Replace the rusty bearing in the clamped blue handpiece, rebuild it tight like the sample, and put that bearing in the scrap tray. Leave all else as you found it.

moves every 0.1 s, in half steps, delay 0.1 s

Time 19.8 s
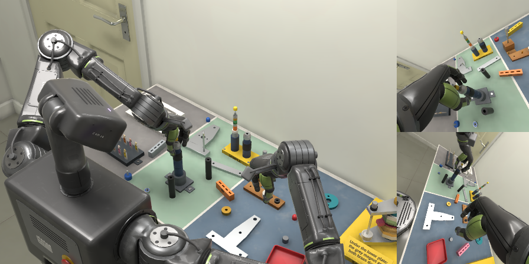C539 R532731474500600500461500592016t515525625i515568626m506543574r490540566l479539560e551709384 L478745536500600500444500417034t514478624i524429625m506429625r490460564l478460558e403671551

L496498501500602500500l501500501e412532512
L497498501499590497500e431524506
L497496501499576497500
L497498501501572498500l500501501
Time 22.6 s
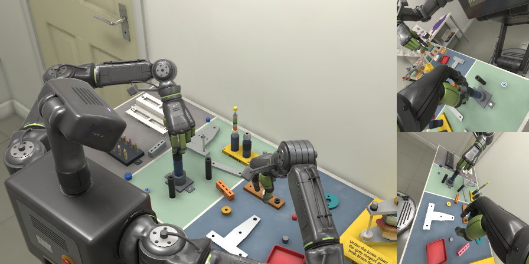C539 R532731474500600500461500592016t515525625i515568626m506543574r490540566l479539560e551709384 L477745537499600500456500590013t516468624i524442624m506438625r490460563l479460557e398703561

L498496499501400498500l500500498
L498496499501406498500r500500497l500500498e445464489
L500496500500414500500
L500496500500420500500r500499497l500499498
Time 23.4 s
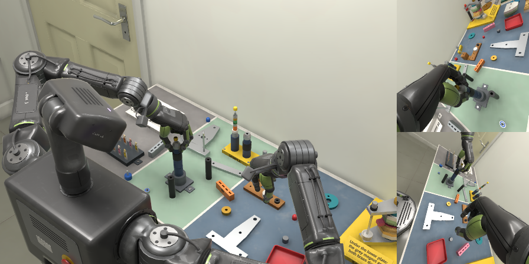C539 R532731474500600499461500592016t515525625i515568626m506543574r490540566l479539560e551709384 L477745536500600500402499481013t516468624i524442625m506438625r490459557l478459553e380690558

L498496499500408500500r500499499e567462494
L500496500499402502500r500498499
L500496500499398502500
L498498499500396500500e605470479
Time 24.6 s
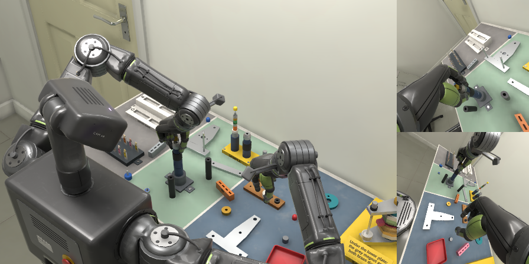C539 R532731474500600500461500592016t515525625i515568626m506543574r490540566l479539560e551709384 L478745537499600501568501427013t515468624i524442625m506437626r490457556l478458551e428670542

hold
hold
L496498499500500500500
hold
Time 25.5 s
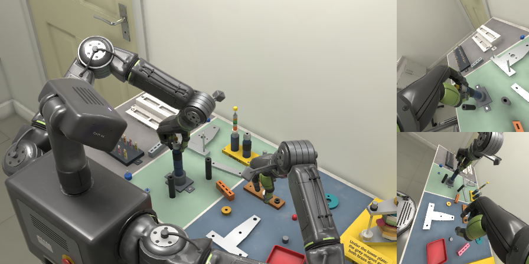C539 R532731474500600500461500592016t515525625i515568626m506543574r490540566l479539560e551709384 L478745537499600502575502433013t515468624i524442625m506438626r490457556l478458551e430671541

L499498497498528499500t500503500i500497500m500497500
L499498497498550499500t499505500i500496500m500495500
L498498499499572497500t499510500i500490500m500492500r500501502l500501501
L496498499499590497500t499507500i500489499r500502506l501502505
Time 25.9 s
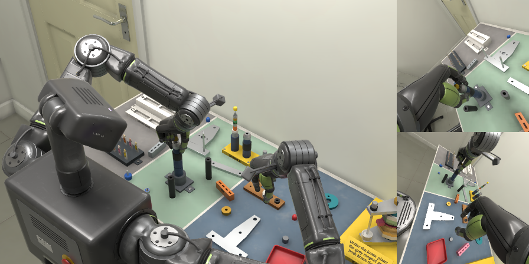C539 R532731474500600500461500592016t515525625i515568626m506543574r490540566l479539560e551709384 L478745537499600500558501418020t516471624i524438625m506434626r490457556l478458551e427670542

L496498499500600500500i499493500m500497499r500502504l501501504e431490525
L496498499500606500500i499498500r500502507l500500504
L496498499501606498500l500501504e406508531
L496498499499606497500r500501505
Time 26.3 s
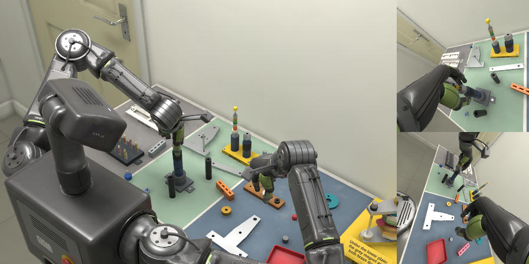C539 R532731474500600500461500592016t515525625i515568626m506543574r490540566l479539560e551709384 L478745537499600500489500401034t515477624i524428625m506429625r490459561l478460555e413669548

L494498498500606500500l501501503e395530528
L494500500500604500500
L496498501501600498500e410530512
L496498501499590497500
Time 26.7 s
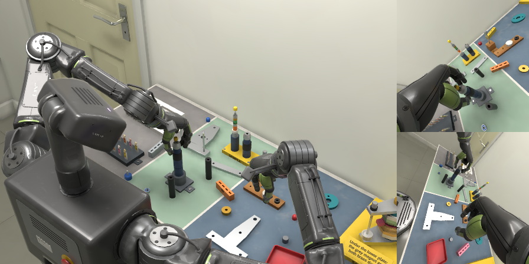C539 R532731474500600500461500592016t515525625i515568626m506543574r490540566l479539560e551709384 L478745536499600500422499438034t515478624i523429625m506429625r490460566l479461559e392675554

L497496501499578497500e455522505
L497498501499570497500
L497498501501570498500
L497500501500570500500e494564519
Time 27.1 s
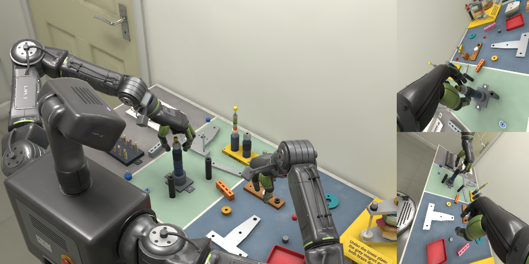C539 R532731474500600500461500592016t515525625i515568626m506543574r490540566l479539560e551709384 L477745536500600500400500494034t515478624i523429625m506429625r490460566l479461559e381680556

L497500503500570500500e507582523
L495500503502578501500e520590523
L495498503503590499500e540584519
L496500501500598500500
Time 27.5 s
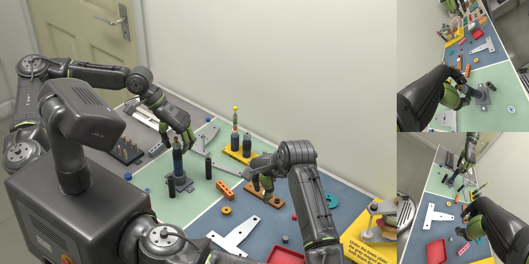C539 R532731474500600500461500592016t515525625i515568626m506543574r490540566l479539560e551709384 L477745537499600500411499546034t515478624i523429625m506429625r490460566l479461559e382696560

L498500499500604500500
L501498498501608498500
L500498500500608500500t500499500e597506493
L498498499502600501500t500495500i500504500m500504500
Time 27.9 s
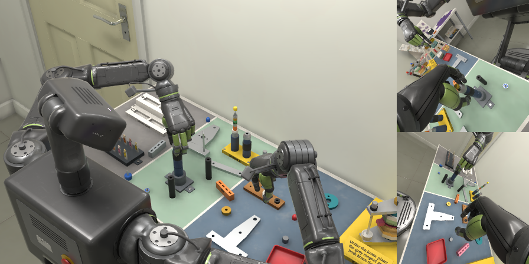C539 R532731474500600499461500592016t515525625i515568626m506543574r490540566l479539560e551709384 L477745537500600500467500594034t515478624i523429625m506429625r490460566l479461559e398705561

L498500499502590501500
L498500499502570501500t500496500i500504500m500504500e562490484
L497498501502548501500t500496500i500504500m500504500
L497496501502530501500i500504500m500504500
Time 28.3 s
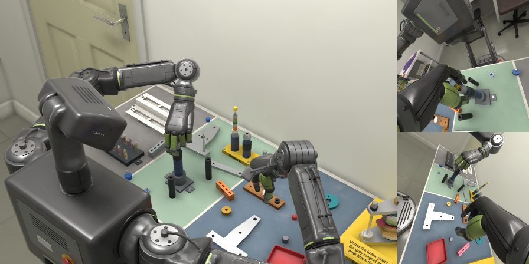C539 R532731474500600500461500592016t515525625i515568626m506543574r490540566l479539560e551709384 L477745537500600499532501595025t515473624i523432625m506432625r490460566l479461559e415705558

L497496501500516500500t500496500i500504500m500504500e516488495
L498498499500500500500t500497500i500504500m500504500
L498500499500484500500t500496500i500504500m500499500e489488503
L496500499501464498500t500501500i500504500m500499500
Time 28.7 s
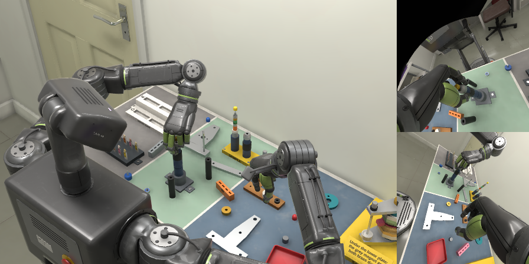C539 R532731474500600500461500592016t515525625i515568626m506543574r490540566l479539560e551709384 L477745537499600500544501590018t515470624i523437625m506436625r490460566l479461559e418703557

L496498501503442499500t500497499i500501499m500502499
L496500499500420500500t501491497i499503498m500506498r500499498l500500498
L498498499500406500500i499502499r500500497
L498498499500400500500t501493499m500504499l501500497
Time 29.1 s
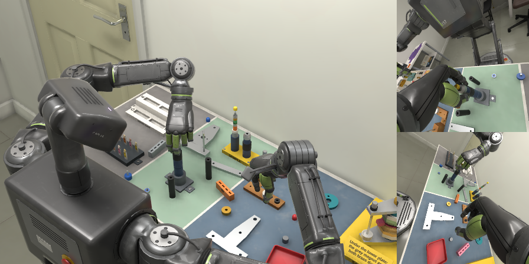C539 R532731474500600500461500592016t515525625i515568626m506543574r490540566l479539560e551709384 L477745537500600500505500600015t515469624i524439625m506437625r490460566l479461559e408703560

L498496499501398498500t501493498i500503499m500505498r500500497e406490504
L498496499501398498500t501491498i499504499r500500497l501499497
L498498499498400499500t501490497i499505499m499507498r500500497e423470492
L500496500498404499500t501488496i499506498m499508497r500500497l500500498
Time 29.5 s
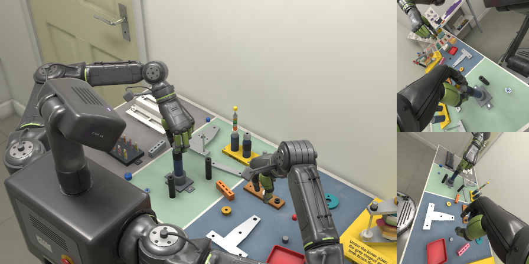C539 R532731474500600500461500592016t515525625i515568626m506543574r490540566l479539560e551709384 L477745537499600501436499576014t515467624i524439625m507437625r490460562l479461556e389701561

L500496500501414498500t501487496i499507498r500500497l500500498
L500496500501418498500t501488496i499506498l500500498
L500496500500420500500t500490497i499505499m500507498r500499498l500499498
L500496500500420500500t500491498i499504499m500506498e509462492
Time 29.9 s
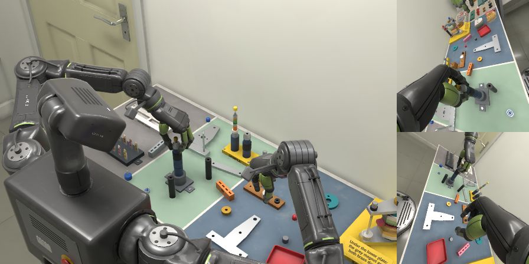C539 R532731474500600500461500592016t515525625i515568626m506543574r490540566l479539560e551709384 L477745536500600500402500521013t515467624i524439625m506437625r491460559l479460553e380694559

L500496500500418500500r499499499l500499499
L500498500500414500500t500492498r499499499l500499499e545462495
L500498500500410500500t500491497
L500498500500404500500i500503499r500499499
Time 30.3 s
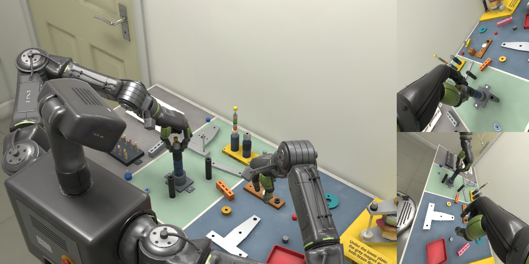C539 R532731474500600500461500592016t515525625i515568626m506543574r490540566l479539560e551709384 L477745536500600500408500461014t515468624i523440625m507437625r490459557l479459551e384686558

L502498501500398500500r500498499e598462487
L501498503499396502500
L499498502499396502500t501489497i499503499e603474474
L497498501500394500500t501487496i499503499
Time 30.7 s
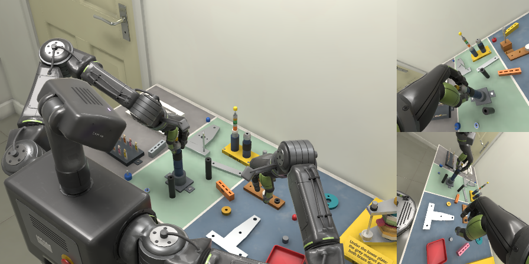C539 R532731474500600499461500592016t515525625i515568626m506543574r490540566l479539560e551709384 L478745537500600500458500409014t514468624i524440625m506438625r490457556l478458551e404679555

L498498499500394500500t502485495i499504498m499507497e588468459
L498498499497396501500e578448445
L497498501497400501500i499505499m500508497e566452443
L497496501500416500500
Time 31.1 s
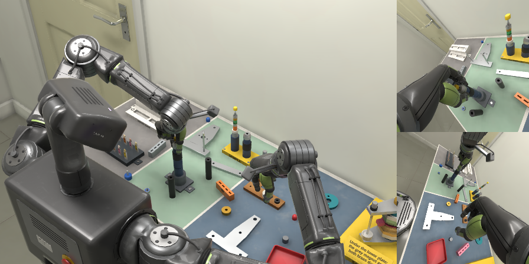C539 R532731474500600500461500592016t515525625i515568626m506543574r490540566l479539560e551709384 L478745537500600500533500406013t514467624i523440624m506438625r490457556l478458551e422672546

L498496499500434500500
L498498499498464499500
hold
hold
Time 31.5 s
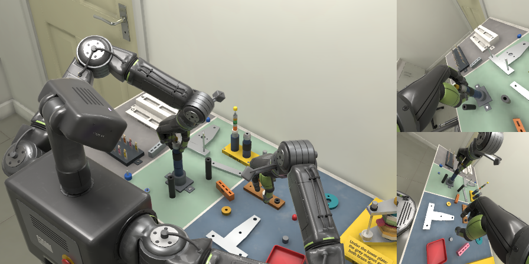C539 R532731474500600499461500592016t515525625i515568626m506543574r490540566l479539560e551709384 L478745537499600500574500432013t514467624i523440625m507437625r490457556l478458551e429671541

L498498499500500500500
hold
Lt501490497i500504498m499507497
L498498499501504498500t500497499i500501499m500502499
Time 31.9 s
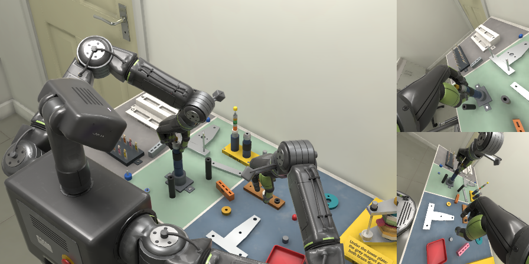C539 R532731474500600500461500592016t515525625i515568626m506543574r490540566l479539560e551709384 L478745537499600500574501433013t514467624i523440625m507437625r490457556l478458551e430671541

L498498499501508498500t500501500i500499500m500499500
L498496499500516500500t500503500i499497500m500497500
L498498499500526500500t500505500i500495500m500495500e490490499
L496498499499548497500t500509500i500490500m500492500r500502503l500500503
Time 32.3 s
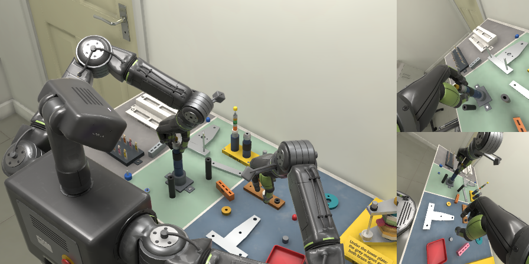C539 R532731474500600500461500592016t515525625i515568626m506543574r490540566l479539560e551709384 L478745537499600500569501428017t515469624i523438625m507435625r490457556l478458551e429671542

L496498499501570498500t500507501m500495500r500502506l500501503
L496498499500590500500i500495501r500501504l501502506
L496498499500602500500r500500502l500501504e434490523
L496498499501606498500t501500500r500500502l500500503
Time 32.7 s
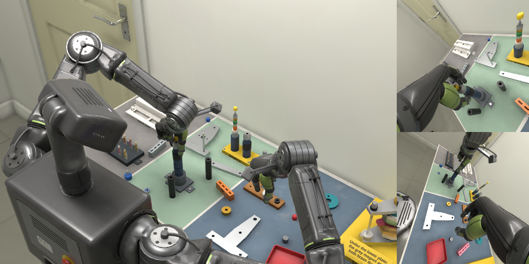C539 R532731474500600500461500592016t515525625i515568626m506543574r490540566l479539560e551709384 L478745537500600500527500404033t514477624i523429625m507429625r490459561l478460555e421669544

L495498496501606498500l500500502
L495498496500606500500r500500502e400522531
L496498499500606500500r500500502
L496498501501604498500r500500502l500500501e397536522
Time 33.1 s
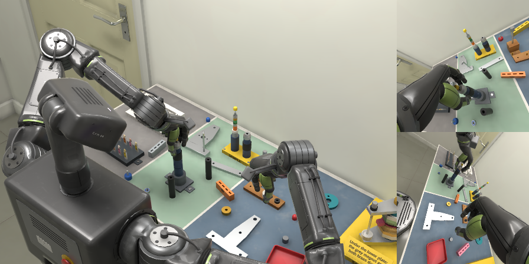C539 R532731474500600500461500592016t515525625i515568626m506543574r490540566l479539560e551709384 L478745537499600500442500418033t515477624i523429626m507429625r490459563l478460558e397672553

L496498501499600497500r500500502e410530512
L496496501499588497500
L497496501501576498500r500501501l501501501e456522505
L497500501500570500500r500501501
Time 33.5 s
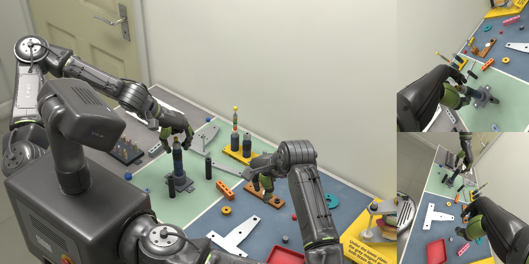C539 R532731474500600500461500592016t515525625i515568626m506543574r490540566l479539560e551709384 L477745536500600500405500469033t515477624i523429626m507429625r490459565l478460559e384677555

L497500503500568500500e483548515
L497498503501570498500e491576522
L495500503501572498500e507586523
L495500503502582501500e524588522
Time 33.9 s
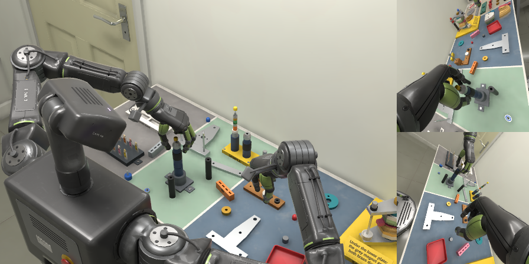C539 R532731474500600500461500592016t515525625i515568626m506543574r490540566l479539560e551709384 L477745537500600500402500520033t515477624i523429626m507429625r490460566l479461560e380687558

L496500501502594501500
L498500499500602500500
L500498500500606500500
L498498499500608500500
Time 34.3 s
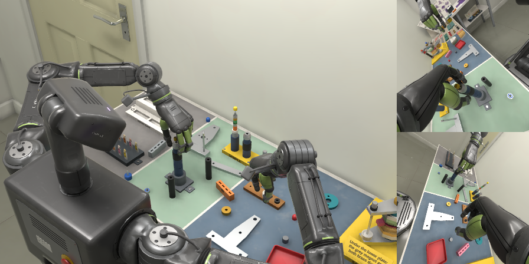C539 R532731474500600499461500592016t515525625i515568626m506543574r490540566l479539560e551709384 L477745537499600500435499576033t515477624i523429626m507429625r490460566l479461560e389701561

L498498499501608498500t500497500i500504500m500502500
L498498499501600498500t500495500i500506500m500505500e592502487
L498500499502588501500t500495500i500506500
L498498499502568501500t500495500i500507500m500505500
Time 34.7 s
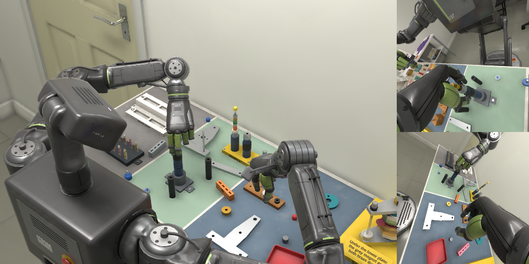C539 R532731474500600499461500592016t515525625i515568626m506543574r490540566l479539560e551709384 L477745537500600499508501600028t515475624i523432626m507431625r490460566l479461560e409705560

L498498499502548501500t500496500i500507500m500505500
L497498501502528501500t500496500i500507500m500505500e526486491
L497500501502514501500t500496500i500507499m500505500
L497498501500498500500t500498500i500503499m500501500e496484499
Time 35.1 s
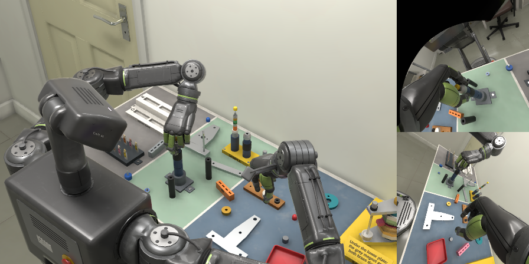C539 R532731474500600500461500592016t515525625i515568626m506543574r490540566l479539560e551709384 L477745537500600500545501589017t515470625i524439626m507437626r490460566l479461560e418703557

L497498501500482500500t500493498i499505498m500504498r500500499l500500499e489484503
L497500501502460501500t501486495i498507497m499506497r500500497l500500497
L496500501500440500500t501484495i498509497m499508496l501500497
L496498499501420498500r500500497
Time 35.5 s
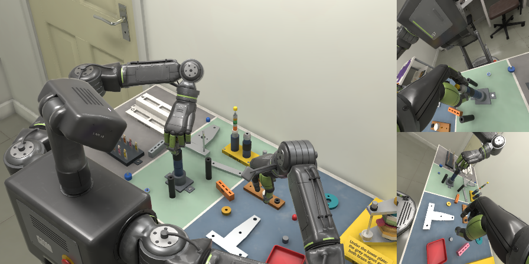C539 R532731474500600500461500592016t515525625i515568626m506543574r490540566l479539560e551709384 L477745537499600500533500594014t515468624i524441626m506437625r490460565l479461559e415701558

L496498499501406498500t502487496r500500497l501499497
L498498499500398500500
L498498499500396500500r500500497l500500498e405488504
L498496499501394498500r500500497l500500498
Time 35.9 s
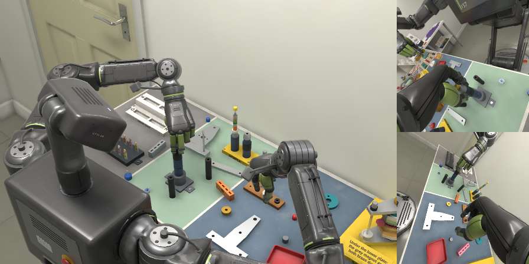C539 R532731474500600500461500592016t515525625i515568626m506543574r490540566l479539560e551709384 L477745537499600500468499595013t514467624i524441626m506438625r490460561l479460555e398702561

L497496501501396498500
L500496500501404498500e440468490
L500496500501412498500t502487496r500499498l500499498
L500496500501418498500
